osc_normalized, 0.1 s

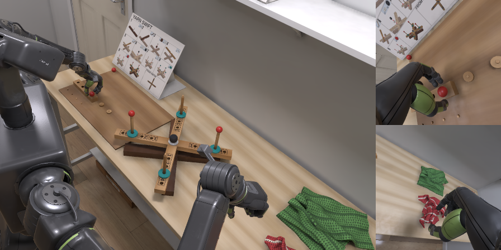R 460 -341 320, -1 0 -100, 100 -4 -1, 22, tips 15 21 124, 15 73 125, 7 44 74, -9 40 66, -21 39 59. L 307 621 51, -24 10 -97, -89 -43 18, 37, tips 15 -21 124, 24 -73 126, 7 -73 126, -10 -40 66, -21 -39 59. Base. Camera 74 -659 1023, 39 63 -67, 89 -45 9

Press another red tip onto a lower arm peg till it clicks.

[0.000, 0.000, 0.000, 0.000, 0.000, 0.000, 0.55, 0.000, 0.000, 0.000, 0.000, 0.000, 0.000, 0.000, 0.000, 0.000, 0.000, 0.000, 0.000, 0.000, 0.000, 0.000, -0.001, -0.001, 0.003, 0.079, 0.024, 0.056, 0.22, 0.000, 0.000, 0.000, 0.000, 0.000, 0.000, 0.000, 0.000, 0.000, 0.000, 0.000, 0.000, 0.000, 0.000, 0.000, 0.000, 0.000, 0.000]
